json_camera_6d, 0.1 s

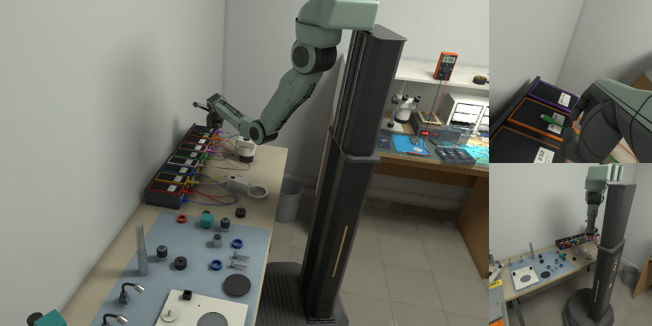R -184 -169 1952, -29 79 55, 28 -47 83, 6, tips 22 39 129, 24 74 131, 8 53 90, -14 48 80. Base. Camera 1745, 6 -85 -52
{"arm": {"position": [-0.184, -0.169, 1.952], "rotation": [-0.914, -0.396, 0.085, 0.283, -0.475, 0.833], "gripper": 0.006, "thumb": [0.022, 0.039, 0.129], "index": [0.024, 0.074, 0.131], "middle": [0.008, 0.053, 0.090], "ring": [-0.014, 0.048, 0.080]}, "base": [0.000, 0.000, 0.000]}

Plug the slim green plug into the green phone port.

{"arm": {"position": [-0.188, -0.174, 1.966], "rotation": [-0.911, -0.405, 0.084, 0.290, -0.481, 0.827], "gripper": 0.006, "thumb": [0.022, 0.038, 0.129], "index": [0.023, 0.075, 0.131], "middle": [0.008, 0.053, 0.090], "ring": [-0.014, 0.048, 0.080]}, "base": [0.000, 0.000, 0.000]}
